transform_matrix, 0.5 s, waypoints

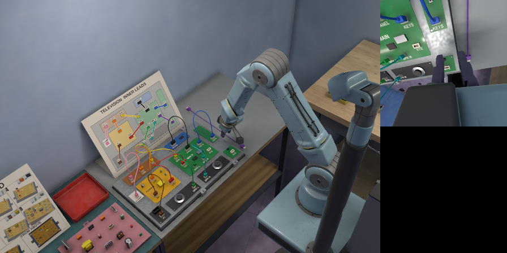R 517 6 96, 26 -1 -97, -5 -100 0, 25. Base. Camera -267 877 1343, 53 -46 -71, -71 -70 -7
matrix: 0.964 -0.048 0.261 0.517 -0.047 -0.999 -0.011 0.006 0.261 -0.001 -0.965 0.096; gripper: 0.025
base: 0.000 0.000 0.000

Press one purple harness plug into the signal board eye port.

matrix: 0.952 -0.099 -0.291 0.508 -0.095 -0.995 0.029 -0.019 -0.292 0.000 -0.956 0.069
